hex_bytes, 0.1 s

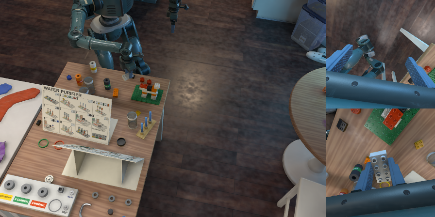R -159 1371 1241, 1 100 0, 59 -1 -81, 31. L 114 1325 1661, 0 100 0, -2 0 -100, 110. Base. Camera 1567, 3 81 59, 100 -4 0

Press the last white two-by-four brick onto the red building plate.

800800800800800800FF38008008008008008000007FD7DA820
